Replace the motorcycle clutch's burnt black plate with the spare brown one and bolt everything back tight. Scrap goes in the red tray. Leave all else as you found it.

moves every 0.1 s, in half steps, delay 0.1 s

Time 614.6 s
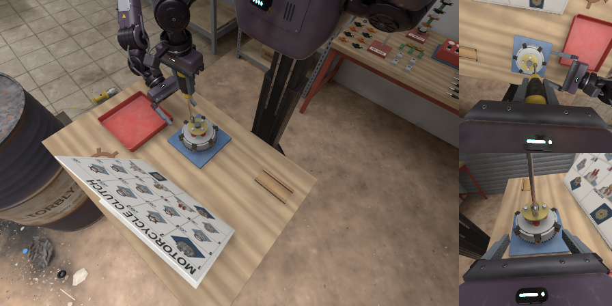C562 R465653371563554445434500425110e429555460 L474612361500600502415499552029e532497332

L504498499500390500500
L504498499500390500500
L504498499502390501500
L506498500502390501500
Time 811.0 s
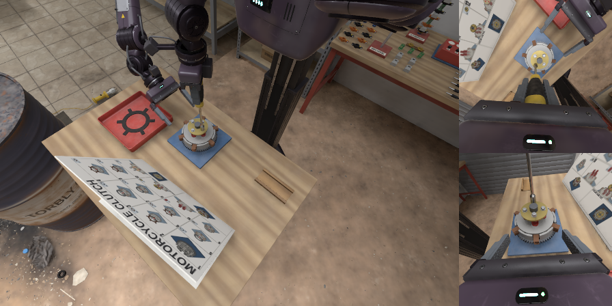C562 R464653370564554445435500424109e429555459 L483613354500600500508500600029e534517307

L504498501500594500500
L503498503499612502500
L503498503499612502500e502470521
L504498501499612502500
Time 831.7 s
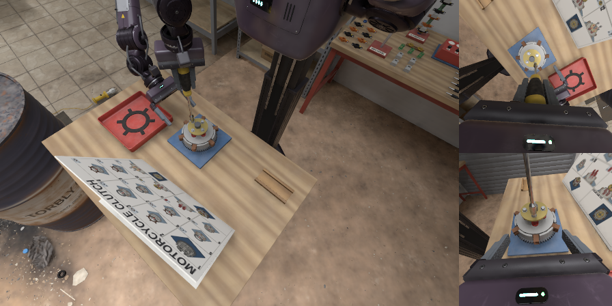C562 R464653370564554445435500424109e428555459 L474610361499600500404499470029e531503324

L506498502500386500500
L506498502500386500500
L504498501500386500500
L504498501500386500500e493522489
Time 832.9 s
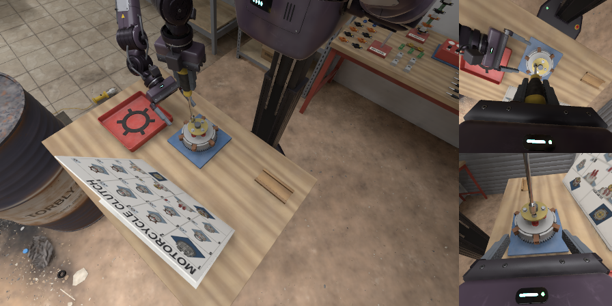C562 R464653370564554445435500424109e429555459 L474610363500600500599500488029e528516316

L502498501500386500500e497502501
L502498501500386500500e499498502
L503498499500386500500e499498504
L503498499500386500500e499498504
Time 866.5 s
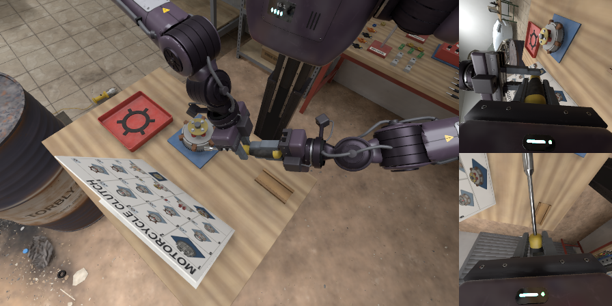C562 R517621315542590486533500595027e436545378 L521616315417547529544588484029e646548302

hold
hold
hold
hold
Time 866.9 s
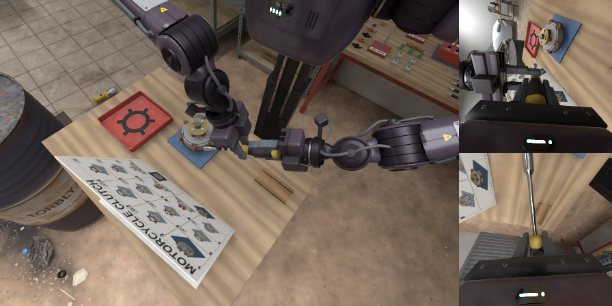C562 R516621315542589486533500594027e436545378 L520616315417547529544588484030e646548302

hold
hold
L501500504
L506496502
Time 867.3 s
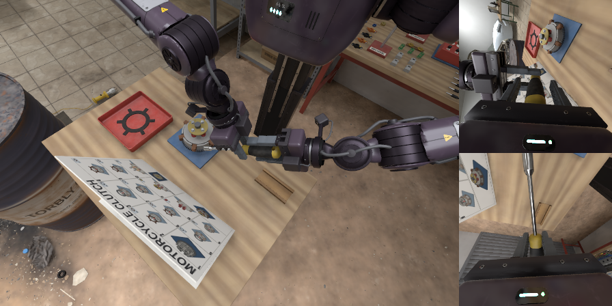C562 R516621316542589485533500594027e436545379 L520616315417547529544588484060e646548302

L522486497
R501498504 L546472487
L577454476
L601438467
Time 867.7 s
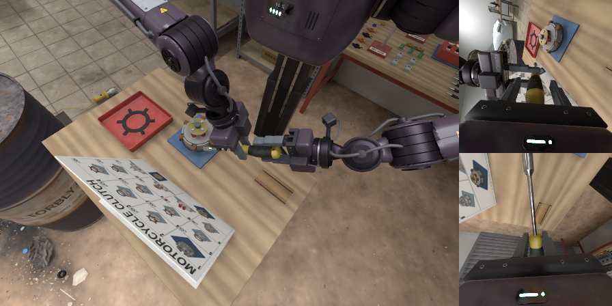C562 R516621315542589485533500594027e436545379 L525613313417547529544588484060e652548308

L612428464
R500504500501502503500 L612428464
R499520491506506506500 L603432468e528518584
R498542480511514512500 L589438470e515518557
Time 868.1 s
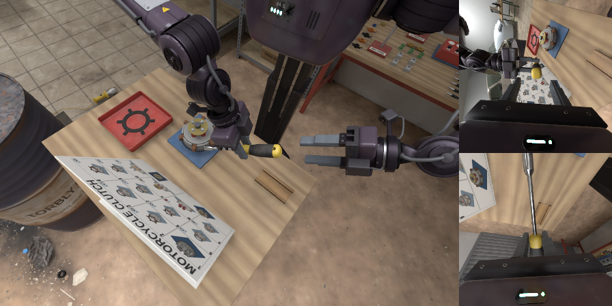C562 R517622316542590486534500594027e437545378 L549599305416547528544588484060e667549333

R498570466517526520500 L566452477
R501592458522534528500 L542468486
R502600454521538532500 L521484494
R502600454517538533500
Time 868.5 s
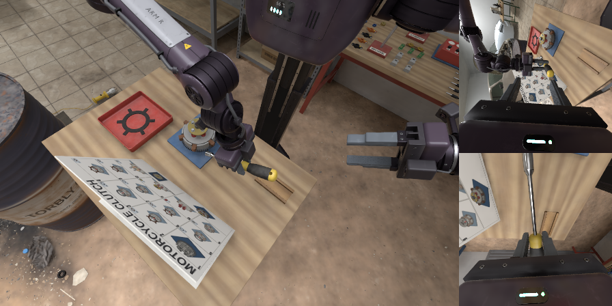C562 R517639307523597493553493584027e453551359 L565588299417547529544588484060e669552344

R500600460513534531500 L498498506
R499596470510528526500e606544452
R499580485505518516500e578538472
R497564495
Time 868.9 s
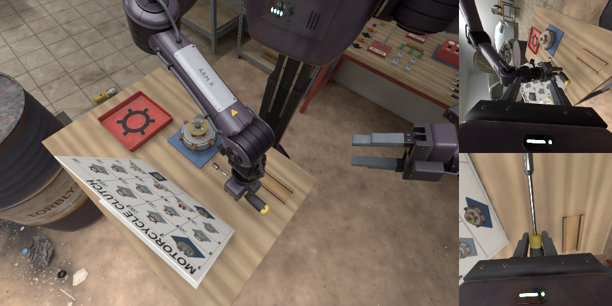C562 R517661298502600501572498569027e474561349 L565588299417547529544588484060e669552344

R497556501499502502500
R497548503
R499534502
R499520502
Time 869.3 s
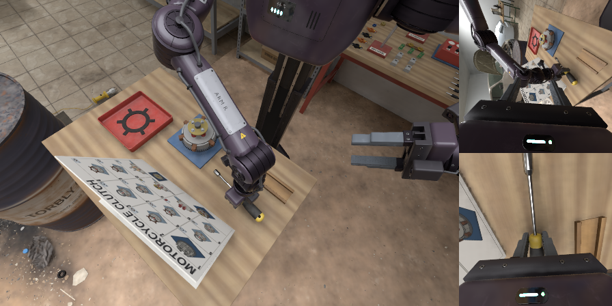C562 R517673298500600501574499568027e479567349 L565588299417547529544588484060e669552343

R501508503
R501500504
hold
R499498504
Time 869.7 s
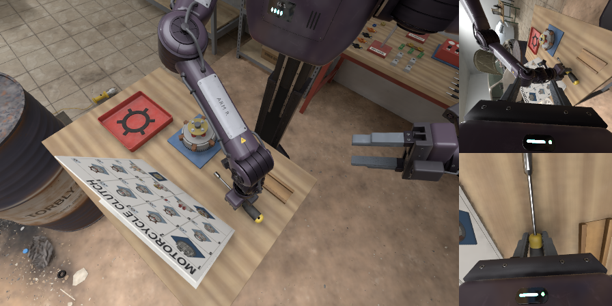C562 R517675298500600501574500568027e479568349 L565588299417547529544588484060e669552343

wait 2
L497500503
hold
L497498503
hold
L499498504
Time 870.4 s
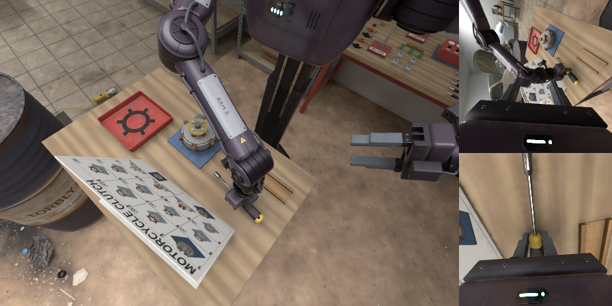C562 R517675298500600501574499568027e479568349 L564588299417547529544588484060e669552343

R499498504500500500533
hold
hold
hold
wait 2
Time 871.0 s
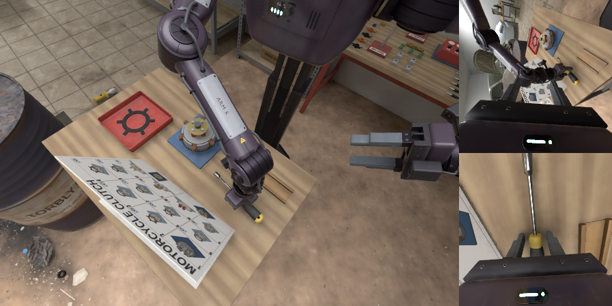C562 R517675298500600501574499568058e479568349 L564588299417547529544588484060e669552343

hold
R499484502
R499464502
R499430510
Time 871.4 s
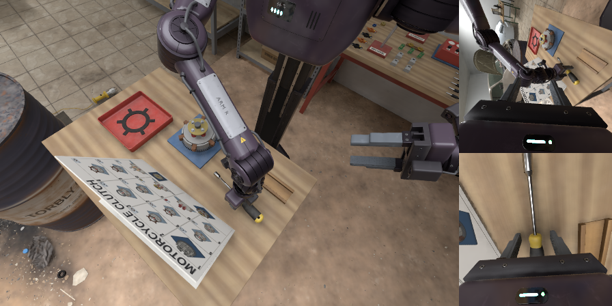C562 R517673298500600501573499568060e478566349 L565588299417547529544588484060e669552343

R498396520e458440501
R495384549e439430512
R494388584500500500500e429428524
R493414609e434434529
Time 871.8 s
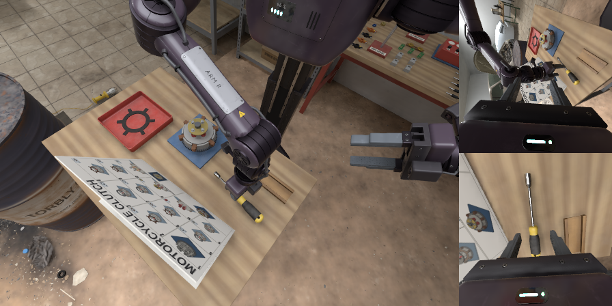C562 R517651305500600500574500568060e464552352 L565588299417547529544588484060e669552343

R491444619e446438531 Le497502495
R492464623e454454533
R492470623e456474534 Le499492496
R491474619e467466531
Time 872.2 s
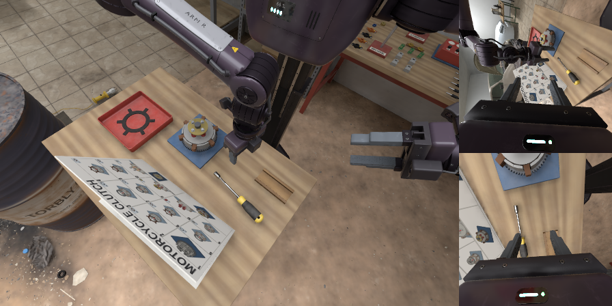C562 R515640327500600500573500568060e455542358 L564588299417547529544588484060e669553343

R491472619e476458528
R492476604
R495482576
R498490546
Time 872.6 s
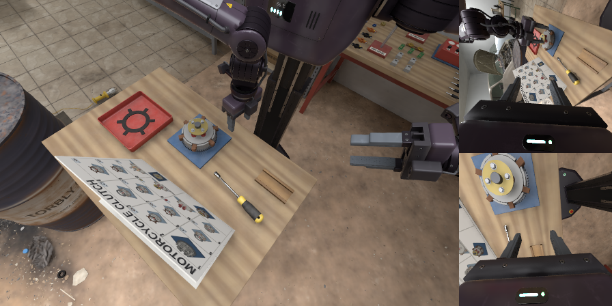C562 R514634351500600500574500568060e448536365 L565588299417547529544588484060e669552343

hold
hold
R499500504
hold
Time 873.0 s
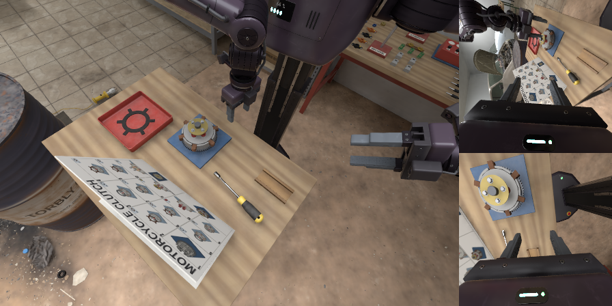C562 R513633356500600500574500568060e446535366 L565588299417547529544588484060e669552343

hold
hold
hold
hold
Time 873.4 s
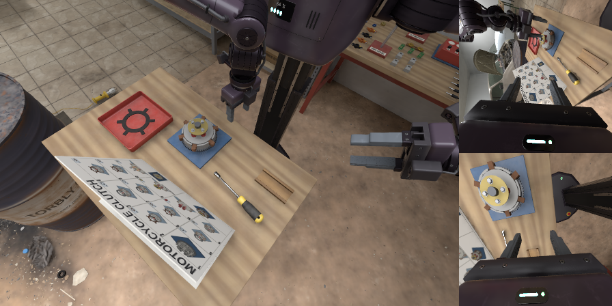C562 R513633357500600500574500568060e446535366 L564588299417547529544588484060e669552343

hold
hold
hold
hold
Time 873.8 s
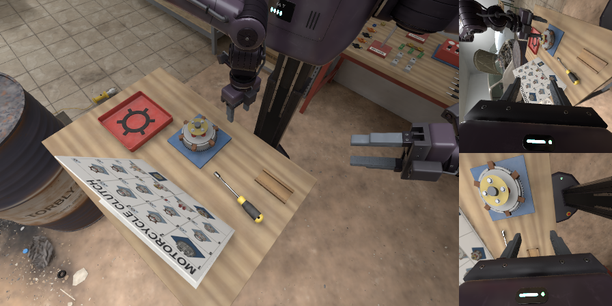C562 R513633356500600501574500568060e446535366 L565588299417547529544588484060e669552343

hold
hold
hold
hold
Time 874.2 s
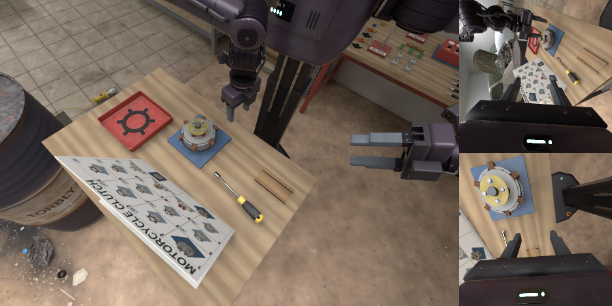C562 R513633357500600501574500568060e446535366 L564588299417547529544588484060e669552343

done
